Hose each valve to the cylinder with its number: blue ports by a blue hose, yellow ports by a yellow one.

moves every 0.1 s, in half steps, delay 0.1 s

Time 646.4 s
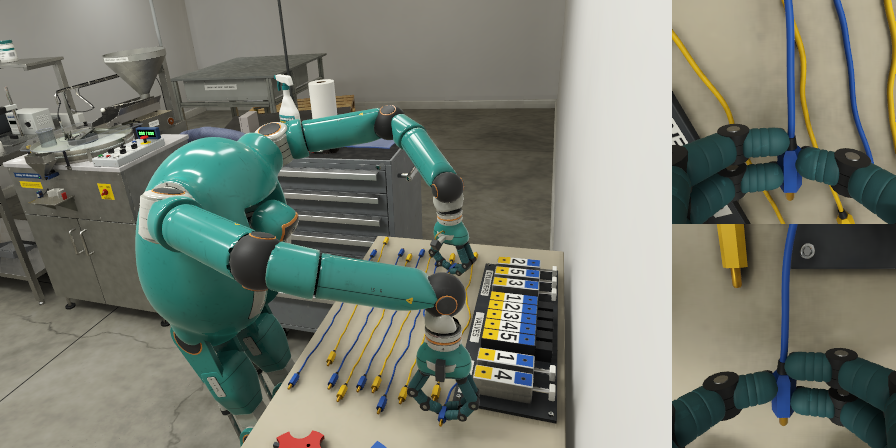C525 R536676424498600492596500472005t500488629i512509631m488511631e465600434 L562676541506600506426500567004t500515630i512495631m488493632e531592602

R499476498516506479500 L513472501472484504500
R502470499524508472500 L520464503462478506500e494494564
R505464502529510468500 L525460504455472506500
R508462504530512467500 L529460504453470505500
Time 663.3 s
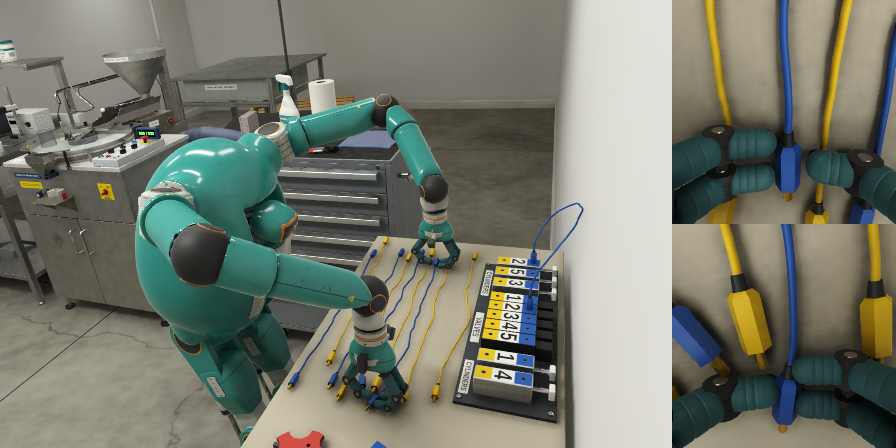C525 R506685441497600493589499454007t500489625i512512627m488513628e448589422 L555685564502600508406499535016t500521627i512488630m488488631e528588618

Ri500486494 Li500504501m500505500
Li500504501m500505500
Li500504501m500505500
Li500504501m500506500
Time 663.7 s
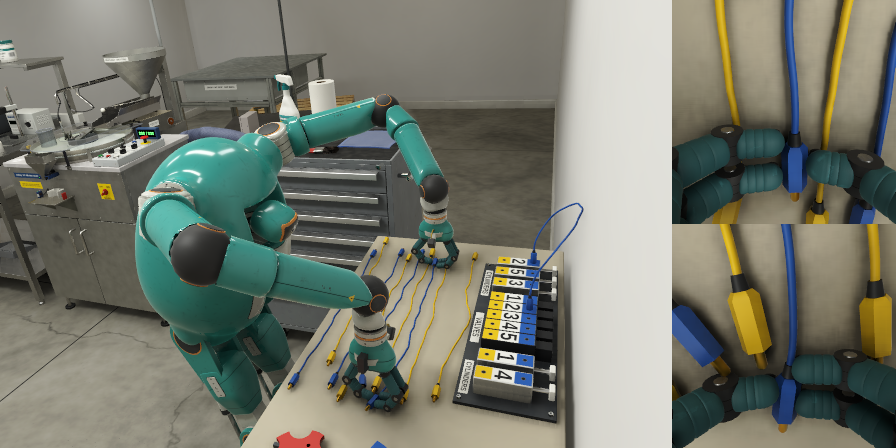C525 R506685441497600493589499454007t500489626i512512627m488513628e448589422 L555685564503600508407500535012t500521627i512492630m488492631e528587618

Lt500495501i500502499m500504498
Lt500486496i500509495m500510493
Lt500478489i500515490m500516488
Lt500477488i500517489m500518487
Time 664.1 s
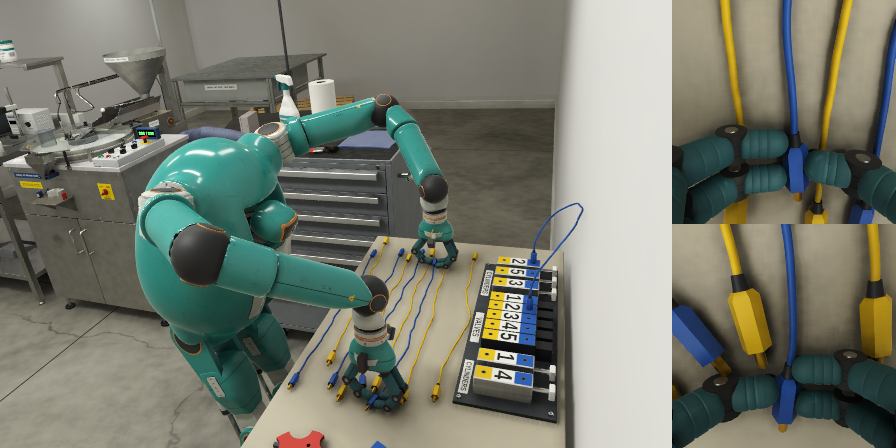C525 R506685441497600493589499454007t500489626i512512627m488513628e448589422 L555685564503600508407500535008t500520627i512494630m488495631e528587618

Lt500479489i500516490m500517488
Lt500478488m500518488
R496510500 L502512499i500517489
R496502500 L502504499t500477487i500518488m500519487
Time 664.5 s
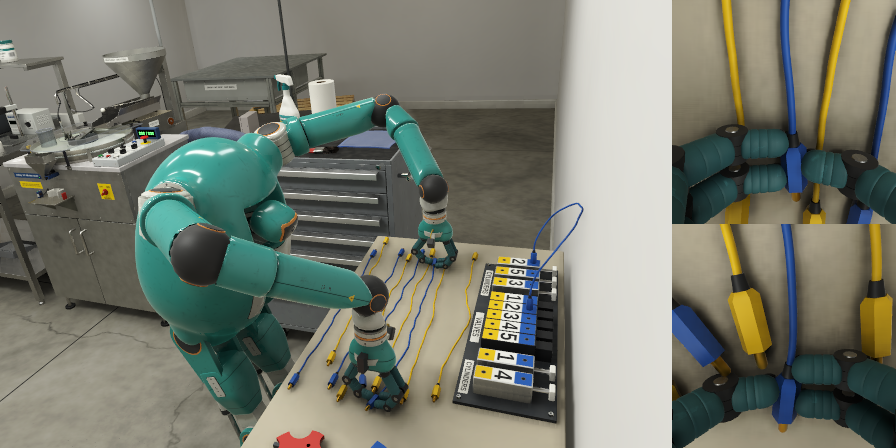C525 R506685441497600493589499454007t500489626i512512627m488513628e448589422 L554685564503600508406500535006t500518627i512494630m488495630e528587618

R497492499t500517489i500485493m500483491 L502496499
R501484502 L501486497
R502474506t500517490i500486493m500483492 L499476496t500477485i500520487m500521487
R503474507t500514492i500488494m500485493 L495474493
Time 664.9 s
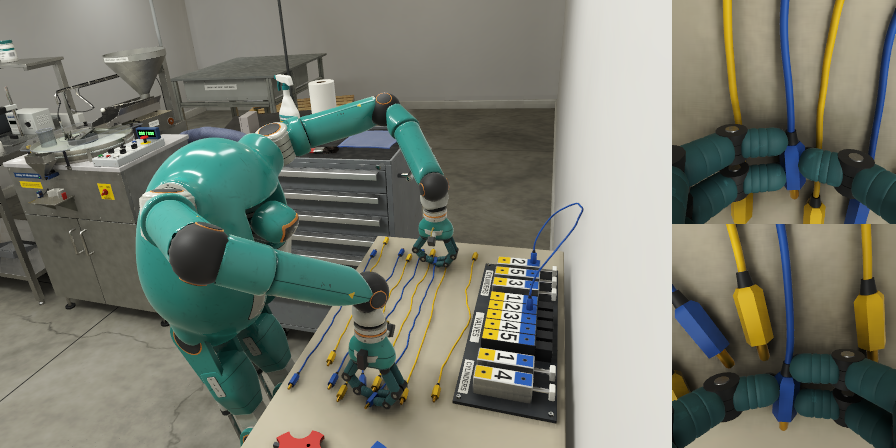C525 R506683441496600493589500455006t500489627i512511628m488513629e447588422 L555682563503600508406500535005t500517629i512494631m488494631e528587618

R505474509t500513493i500489495m500486494 L495476491
R505478509e505484507 L496478489t500476483i500521484m500522484e497482493
R504482509t500514491i500488494m500486493 L496480489
R503490507 L497490493
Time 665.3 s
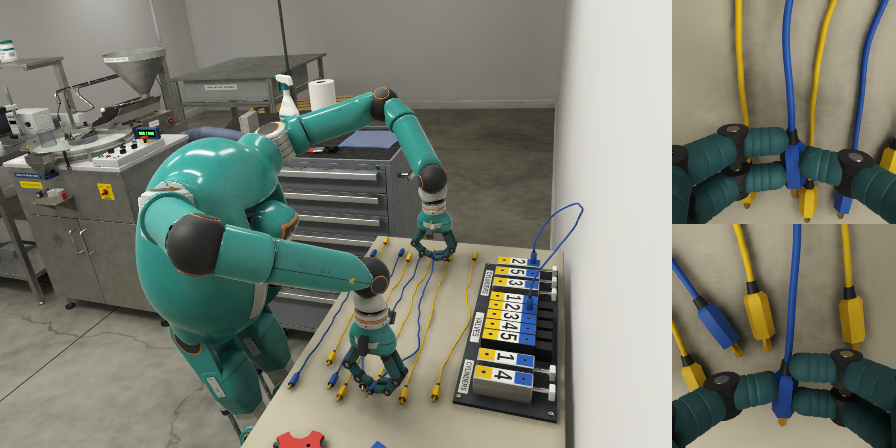C525 R507677443497600492589500455006t500488629i512511629m488512630e446584422 L554677561503600508406500535005t500517630i512494632m488495632e528583618

hold
hold
hold
hold
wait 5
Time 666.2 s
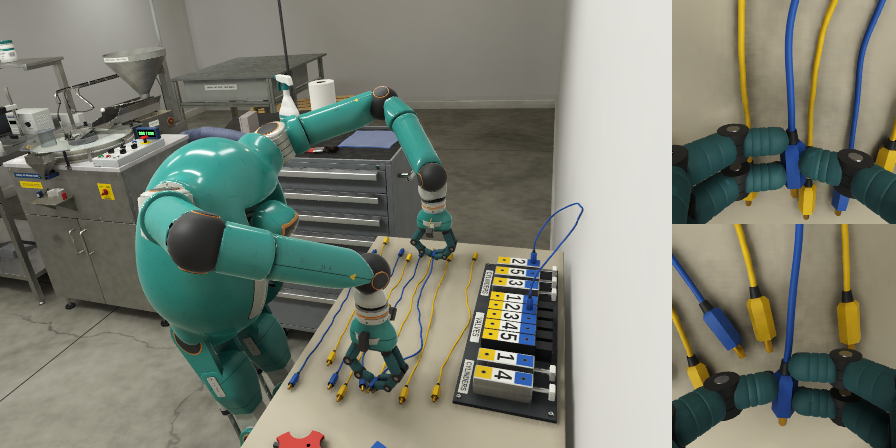C525 R507676444496600493589500455005t500488629i512511630m488511630e447584423 L554676561503600508406500535005t500517630i512494632m488495632e527582617

hold
hold
hold
hold
hold
hold
hold
L500502500
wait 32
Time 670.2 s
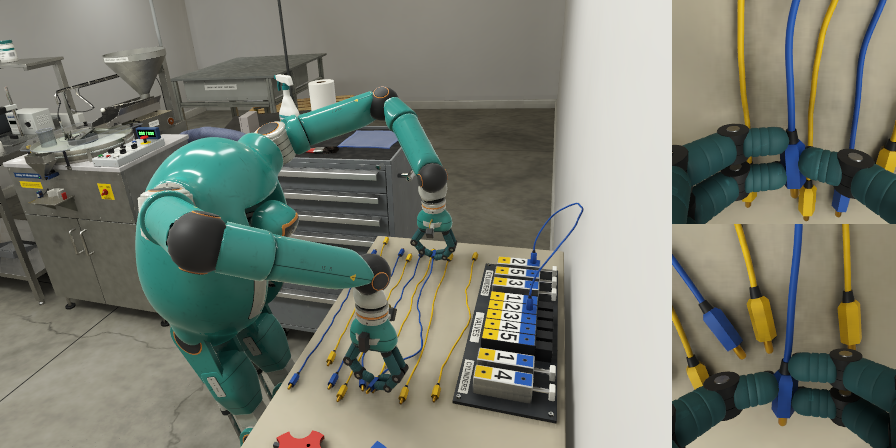C525 R507676444496600493589500455005t500488629i512511630m488511630e447584423 L554676561503600508406500535005t500517630i512494632m488495632e527582617

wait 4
R504492499504500494500 L504492500491494499500
R509482495512502487500 L510482498481490501500
R516470492519502478500 L518468497468484501500
R524462491527504469500 L526460496459478498500
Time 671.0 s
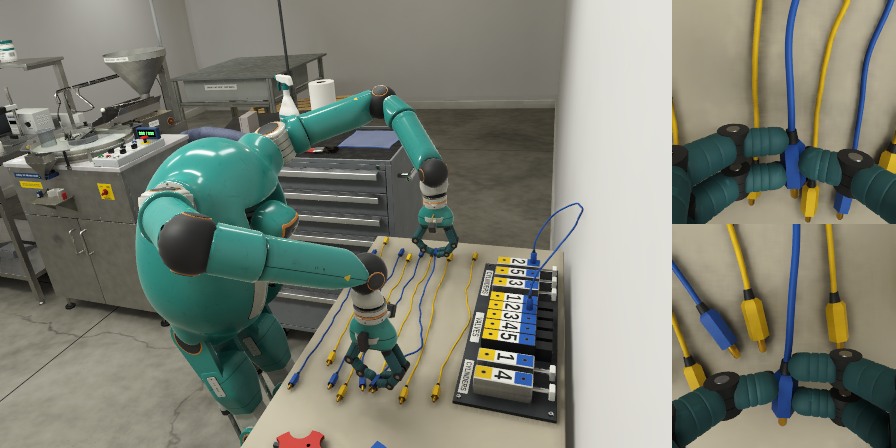C525 R508673443503600499589497454005t500488629i512511630m488511630e444583421 L555674560502600499405503530005t500517630i512494632m488495632e527582621

R534454489532508465500 L535454497452474497500
R541452489532510465500 L539456496449472496500
R548454491533512468500 L543458495448472492500
R551458494534516472500 L543462495448472492500
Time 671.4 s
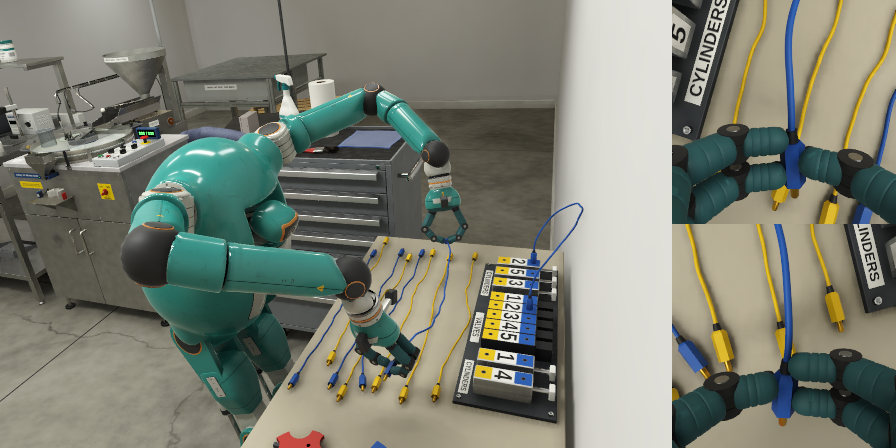C525 R515665442525595517584487448005t500488629i512511630m488511630e432584416 L561665559507595469401511511005t500517630i512494632m488495632e521583636

R554464497532522477500t500515490 L545468494449474489500e473512548
R557466498531524480500 L548472493448474487500
R558472502528524479500 L550476492450472487500
R559480504528526477500e508516499 L551482494452470486500
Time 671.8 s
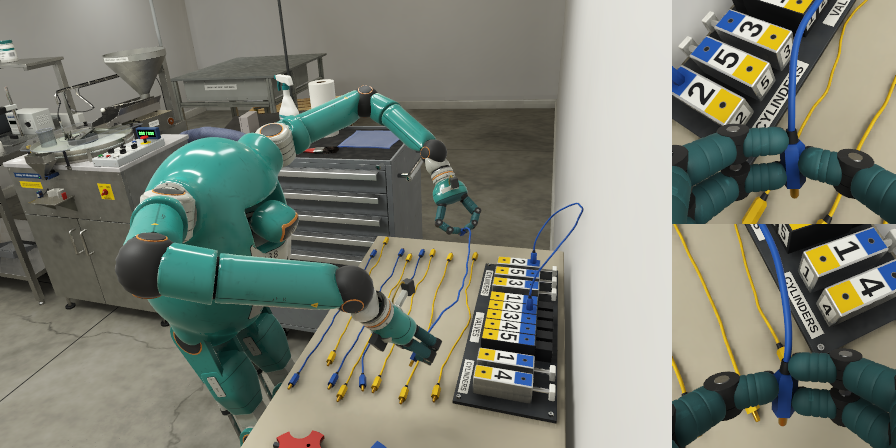C525 R530655442548581535571488431005t500488629i512511630m488512630e429588415 L573657556526572436403518482005t500517630i512494632m488495632e516586647

R560484507529524474500 L552486491451468484500
R563488508529518468500 L554490490452468482500
R566494510530514461500t500516489i500487493m500485492 L554494490454468481500
R567500513529512457500 L552498485455468483500
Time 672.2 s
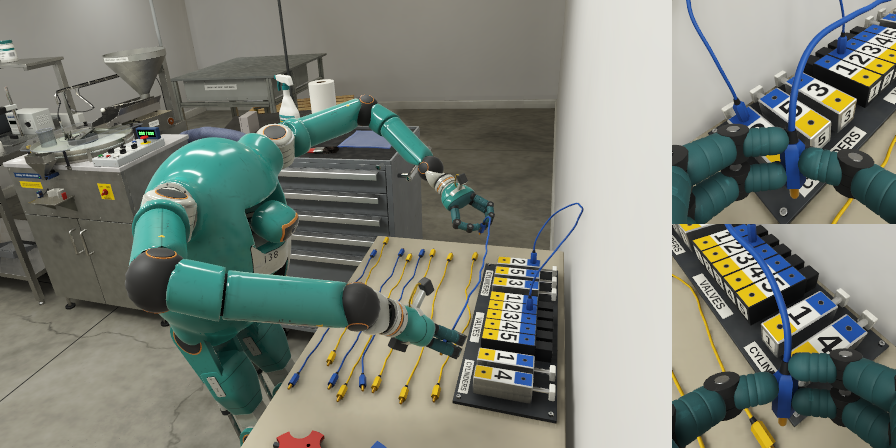C525 R544652444569559542557492418005t500488629i512511630m488512630e431594414 L585654553549542424413517453005t500517630i512494632m488495632e515594650

R565506531521512460500t500518487i500485491m500483490 L539504466465470485500
R566512556515514465500t500520485i500484490m500481489e525602521 L525508446476474488500
R562512575510518471500t500521484i500483489m500481488 L513510431488480490500
R559514583506520476500 L505514428493484494500
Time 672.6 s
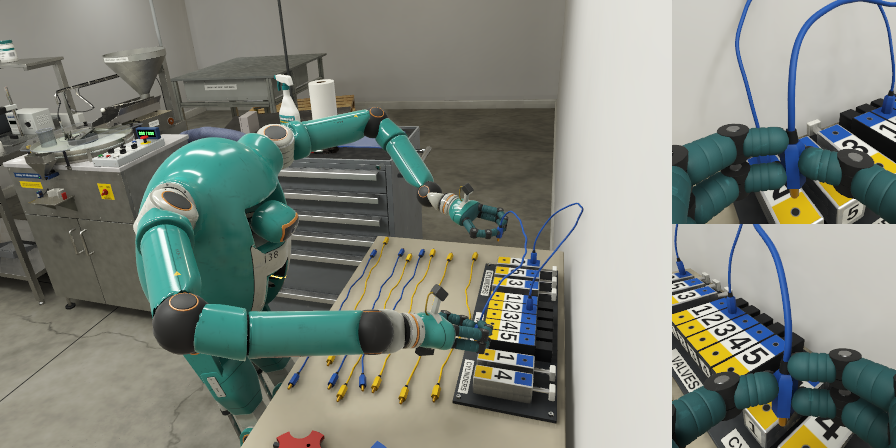C525 R559652453586531541546490412005t500489629i512510630m488511630e436615416 L593654544567519428426512434005t500517630i512494632m488495632e521601642

R560512591504524483500 L500514425496486495500
R558510592504528488500t500519486i500484491m500482490 L500514425496486495500
R558508585503532490500t500521484i500483489m500480488 L504516432496486495500
R557516577502534493500t500520485i500484490m500481489 L507518440495488493500
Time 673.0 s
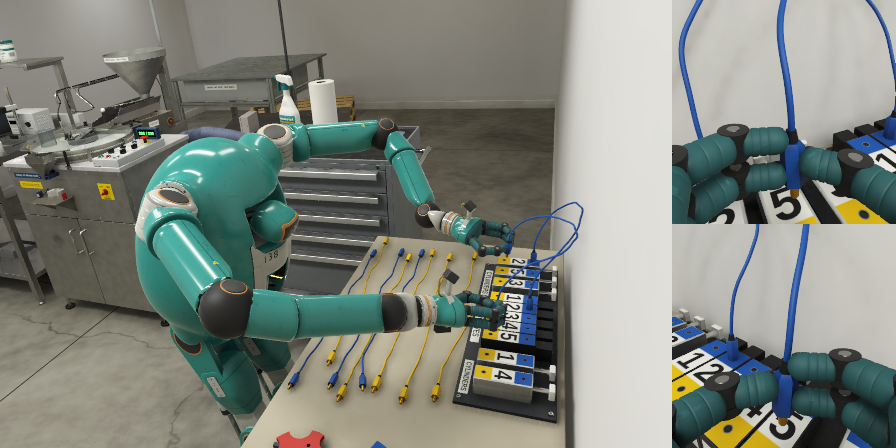C525 R572654472595519525528489404005t500489629i512510630m488511630e451615425 L593657528575513435434512426005t500517630i512494632m488495632e527607626

R559518559500536494500e577530580 L513518450493488494500
R557522543501538491500t500521484i500483489m500480488 L519518459493490494500
R548522525501534491500 L520514467495492493500
R534518511500524494500 L516514479496494495500
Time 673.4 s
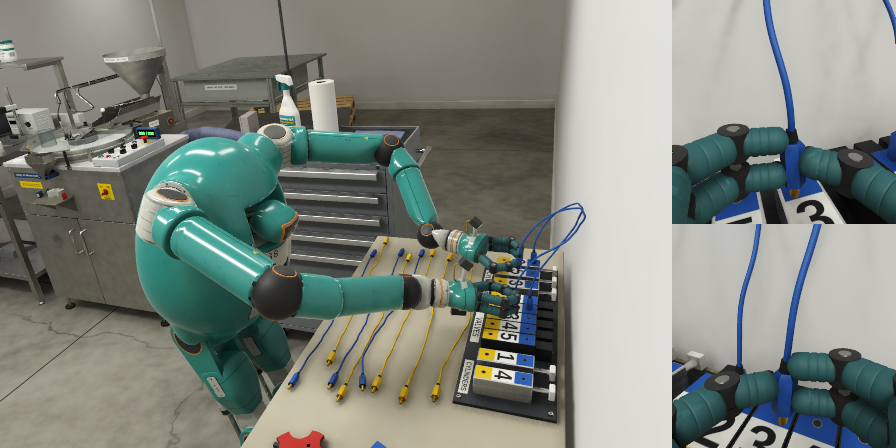C525 R585659484599513500501490401005t500489629i512510630m488511631e469620442 L597661517581507441441512420005t500517630i512494632m488495632e529615612

R518508504500514496500t500520485m500481489 L509506490
Rt500519487i500485491m500483490
Rt500516489i500487493m500485492
hold
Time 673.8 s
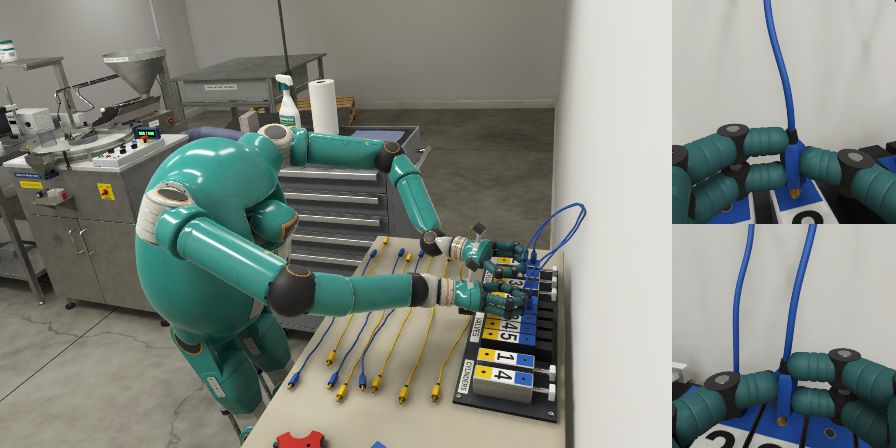C525 R588660485599511491492490401005t500489630i512510630m488511631e473625450 L599662515582505443443512419005t500517630i512494632m488495632e529619608

R500500500
hold
R500498500 L500498500
hold
R500498500
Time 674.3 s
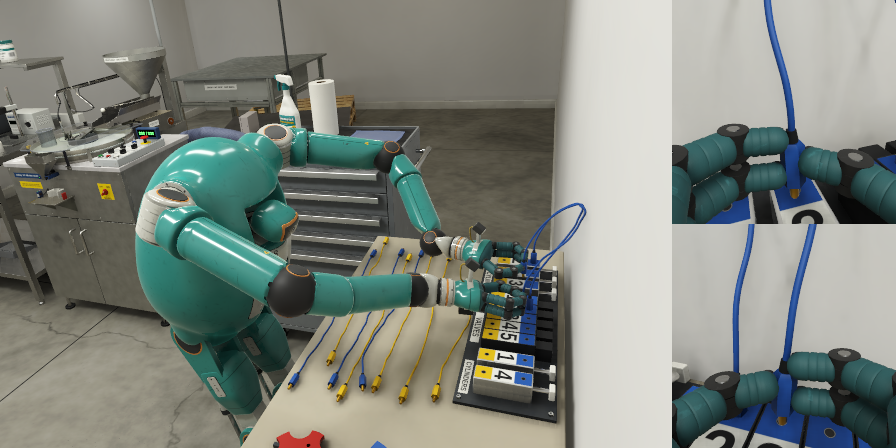C525 R588660485599511491492490401005t500488630i512510631m488511631e473625450 L599662515582505443443512419005t500517630i512494632m488495632e529619608

L500498500
hold
hold
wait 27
R504506499499500498500 L507504495499498496500
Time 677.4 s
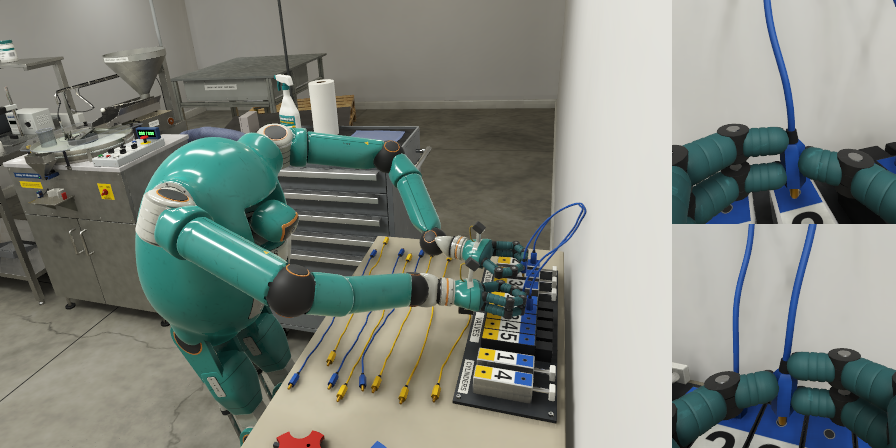C525 R588660485599511491492490401005t500488630i512510631m488511631e473625450 L599661515582505443442512419005t500517630i512494632m488495632e529618608

R506514498500500496500 L512510491498498494500
R508516499 L511514489499500496500
R510512498 L510512492
R511508500 L509510495
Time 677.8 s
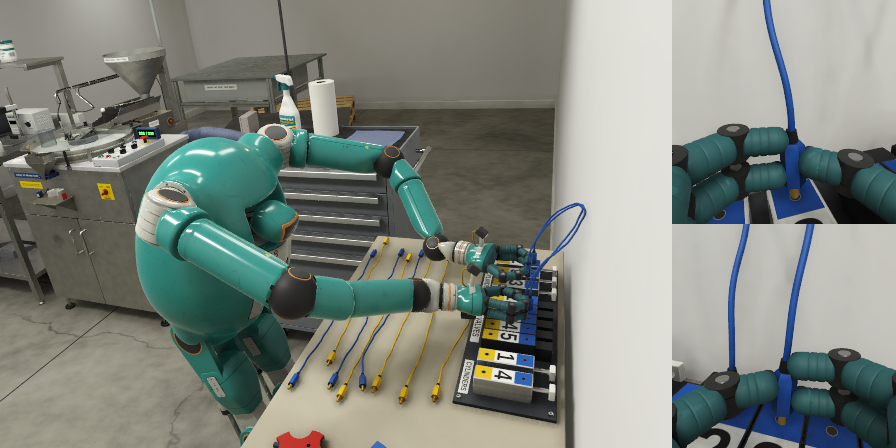C525 R590662484599509491492490401005t500488630i512510631m488511631e473627451 L601663514582502443443512419005t500517630i512494632m488495632e529621605

R508510499 L507508497
R506506500 L505506496
R506506500 L505506496
R504506499 L504508499
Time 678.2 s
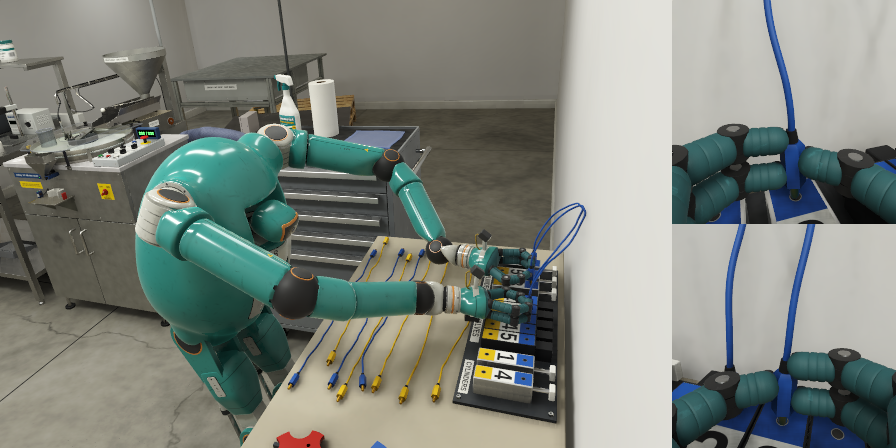C525 R591664484599509491492490401005t500488630i512510631m488511631e474629453 L602665513582502443443512419005t500517630i512494632m488495632e528623603

R502508499 L502508499
R500510500 L500508500
R500510500t500517488i500486492m500484491 L500510500
R500510500t500519486i500485490m500482490
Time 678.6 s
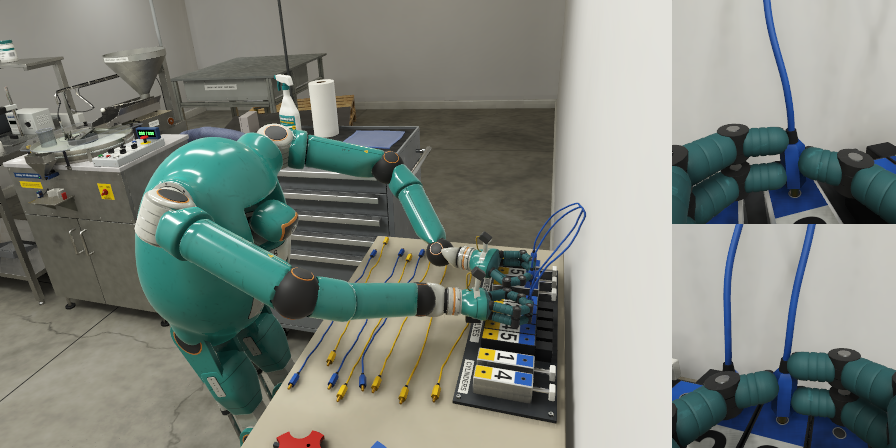C525 R592665484599508491492490401005t500488630i512510631m488511631e474630455 L602666512582502443443512419005t500517630i512494632m488495632e528624602

Rt500521484i500483489m500481488
Rt500522483i500482488m500480488
hold
hold
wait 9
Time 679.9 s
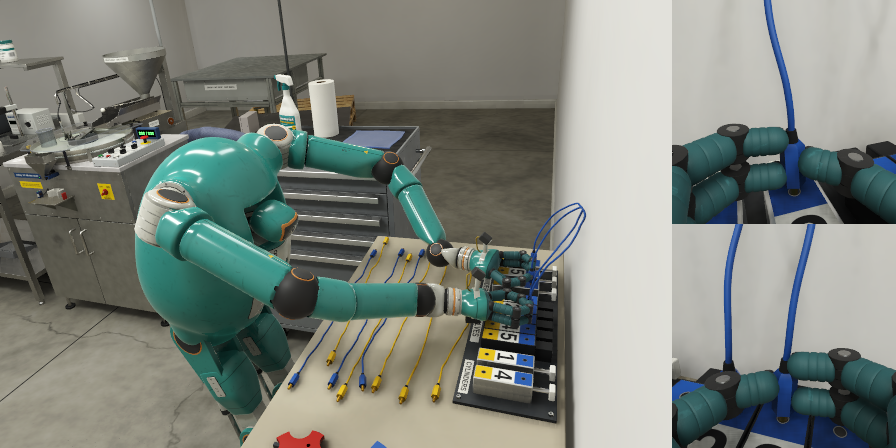C525 R592665484599508491492490401005t500489630i512510631m488511631e474630455 L602666512582502443443512419005t500517630i512494633m488495632e528625602

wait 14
R500514500 L501512502e500500496
R499518498 L499516503
R497522499 L499520503
R500524500 L501524502
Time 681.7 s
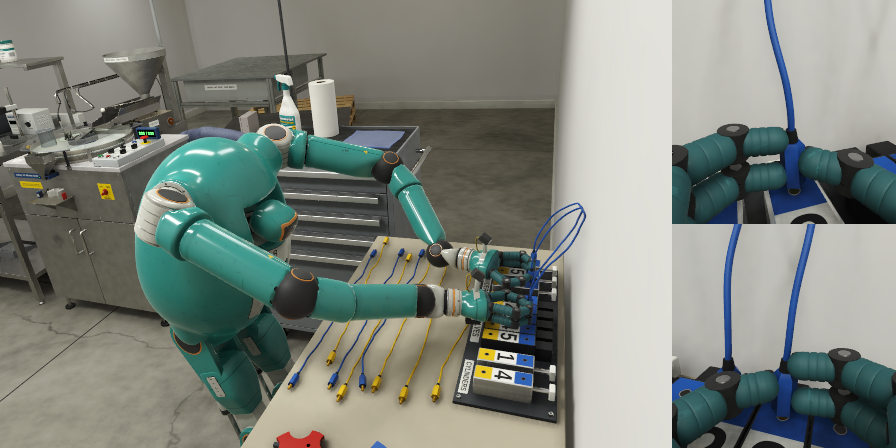C525 R592666484599508491492490401005t500489630i512510631m488511631e474630455 L602667512582501443443512418005t500517630i512494633m488495632e528624602

R500528500 L501526502
R497532499 L501530502
R499536498 L501534502
R500538500 L501536502
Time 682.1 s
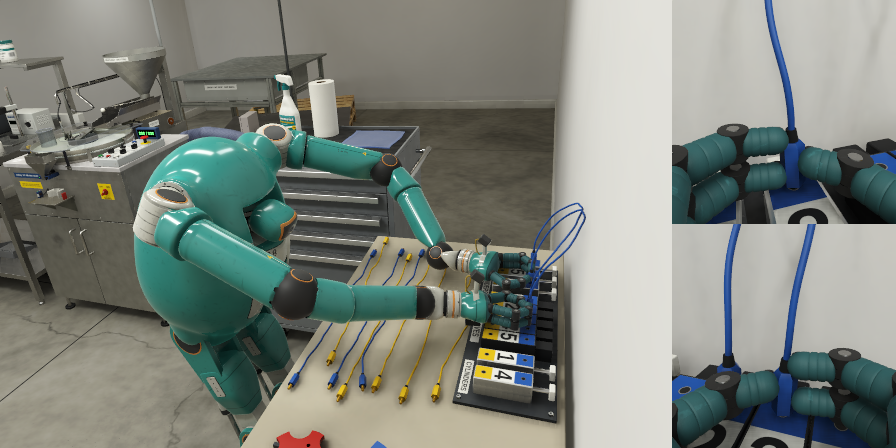C525 R592666484599507491492490401005t500489630i512510631m488511631e474631456 L602668512582500443444512418005t500517630i512494633m488495632e527626601

L501536502
L501534502
R500524500 L501524502
R500518500 L501516502
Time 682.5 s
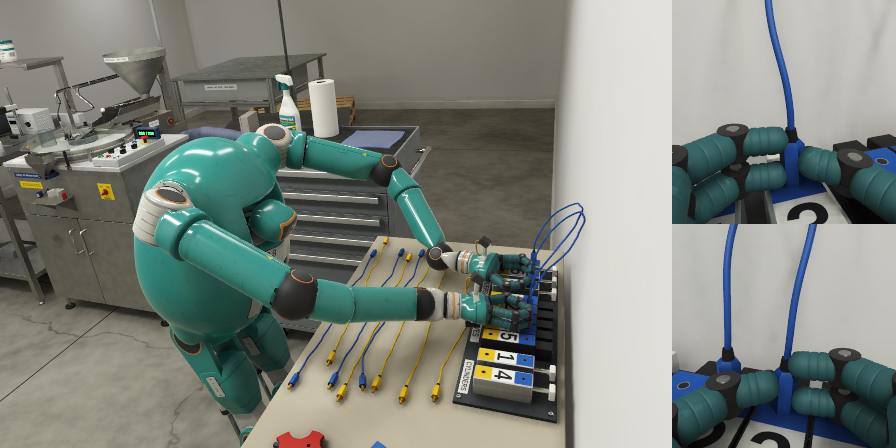C525 R592667484599507491492490401005t500489630i512511631m488511631e474632457 L602669512583501444444512418005t500516630i512494633m488495633e527626600

R500512500 L501510502
R500506500 L501504502
hold
L501502502
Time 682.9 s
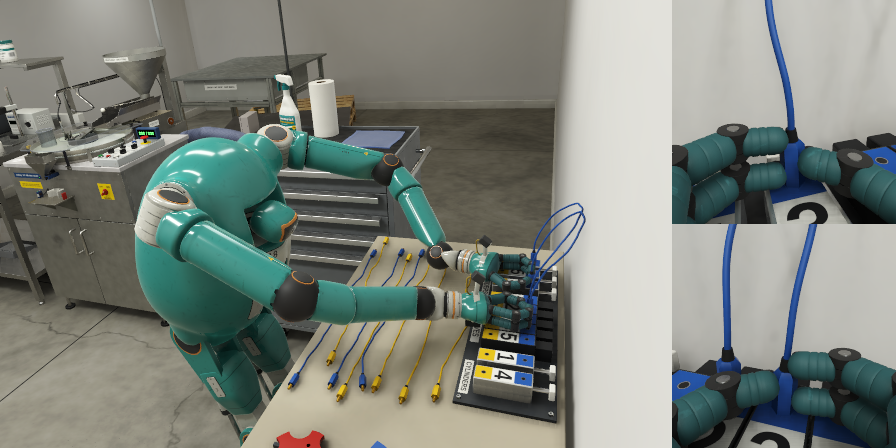C525 R592667484599509491492490401005t500489630i512510631m488511631e474632455 L602669512582502443444512418005t500516630i512494633m488495633e528626602

R500504500
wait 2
Rt500521483
R498508501e501496504
R498510501t500522482m500479487
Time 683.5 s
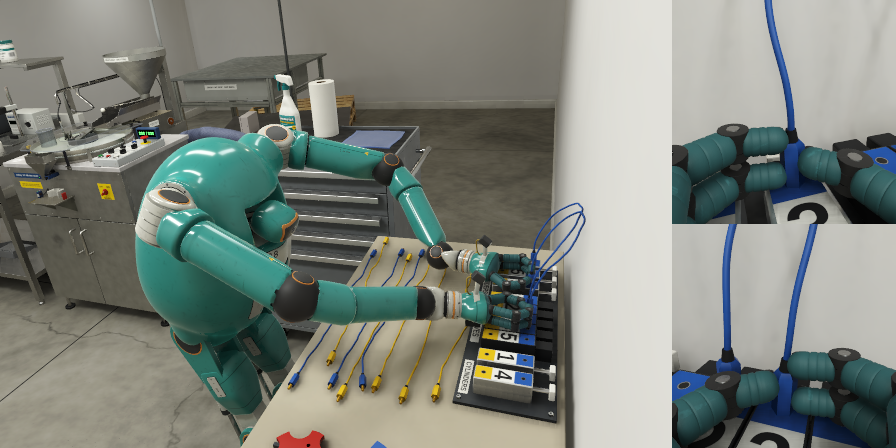C525 R592667484599509491492490401005t500489630i512510631m488511631e474632455 L602669512582502443443512418005t500516630i512494633m488495633e528626602

hold
hold
Rm500480487 Lt500482488i500516489m500517489
Rt500514489i500489492m500487492 Lt500494497i500505497m500505497
Rt500501496i500501497m500499497 Lt500501500i500499500m500499500
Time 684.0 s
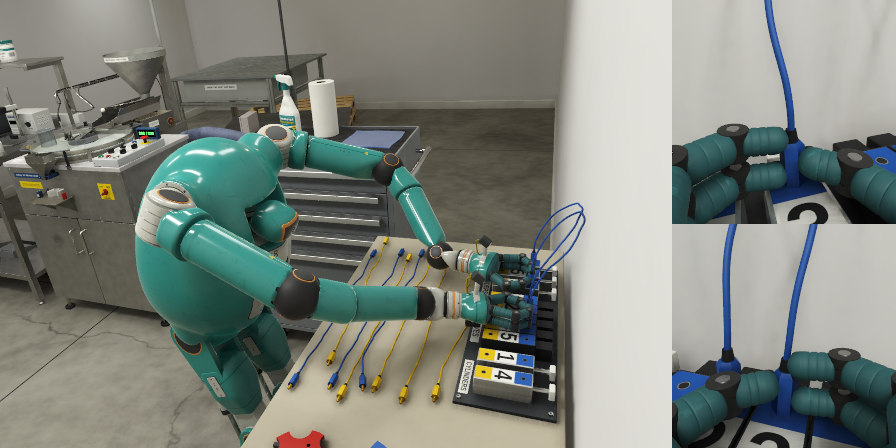C525 R592667484599508491492490401005t500489630i512510631m488511631e474631455 L602668512582502443444512418005t500517630i512494633m488495633e528626602

Rt500492499i500508499m500507499 Lt500502500i500498500m500498500
Rt500490500i500510500m500509500 Lt500503500i500496500m500496500
Rt500490501i500510501m500509501 Lt500504499i500494499m500495499
R500504500t500496501i500504501m500504501 Lt500509499i500487498m500486498
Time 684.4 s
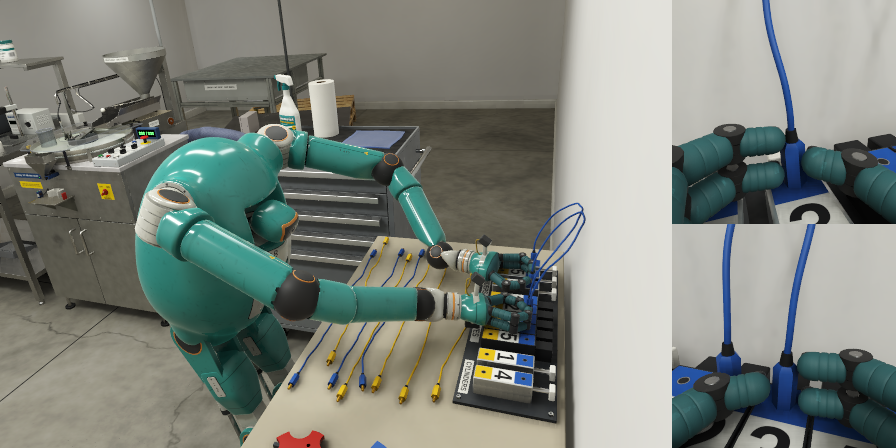C525 R591668484599509491492490401018t500482629i512517630m488517630e474631455 L602668513582502443444512418010t500519630i512492633m488492633e528625602

Rm500501500 Lt500506499i500489498m500488498
Ri500499500 Lt500501500i500493499m500491499
Lt500496500m500497500
R496502500 L496506501t500495500
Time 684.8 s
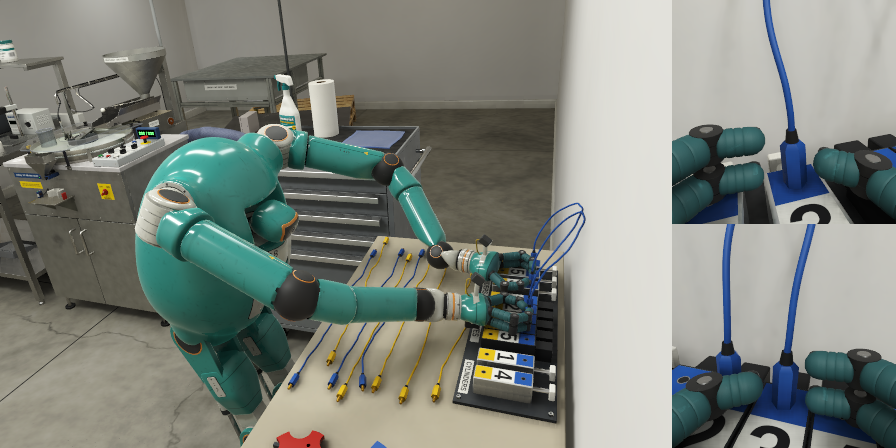C525 R591668484599509491492490401023t500479630i512520631m488520631e474631456 L603668513582502443443512418027t500525629i512481631m488481631e528625602

R479500501 L485502510
R460492502500500504500 L470494522501500502500e505482530
R438476500502496510500 L452478533505502509500e509454552
R420466492503488514500 L442468545510506515500e507434576
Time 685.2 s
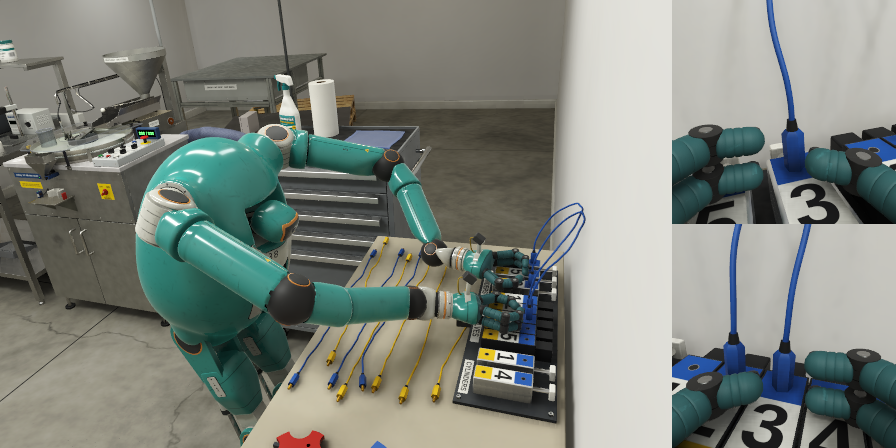C525 R587668484599510491492490401023t500479630i512520631m488520631e472630451 L599668515582503443443512419023t500521629i512481631m488481631e528624605

R405472469504474505500 L439470566512520515500e496430604
R398484451503460497500 L438478581512534515500e479434621
R395486443500454496500 L439482587515538516500e464434625
R393484444496452500500 L437480588516538515500e452434616
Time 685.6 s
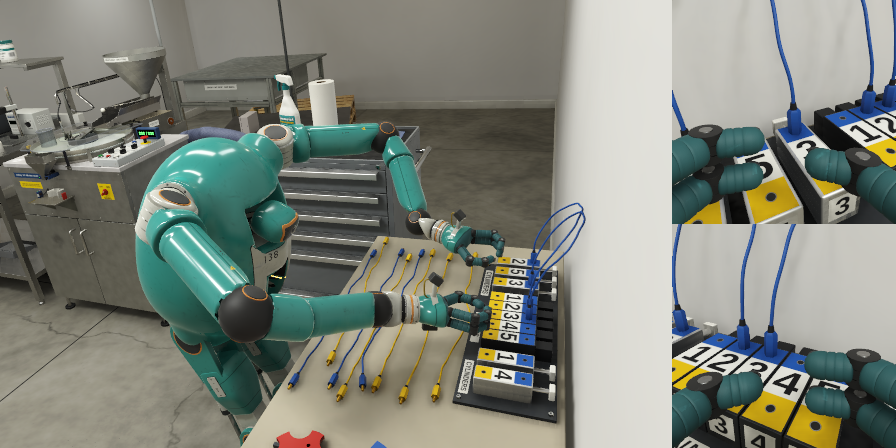C525 R567661479599514509510492401023t500479630i512520631m488520631e457622430 L586662529573516434432512428023t500521629i512481631m488481631e527609626

R393488448488456513500 L434486585523538515500
R394486450482462526500 L433488583530538517500
R393484455478468538500 L431490584536538516500
R393488459475470548500 L430494582542536516500
